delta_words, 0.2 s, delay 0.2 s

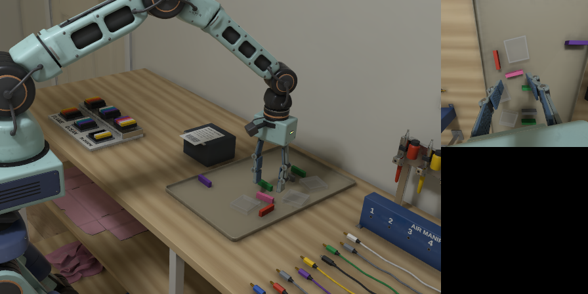R 168 707 1226, 0 100 0, -81 0 59, 60. Base. Camera 1533, 3 45 89, 100 -6 0

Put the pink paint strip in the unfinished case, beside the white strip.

R left 1 down 17 away 1
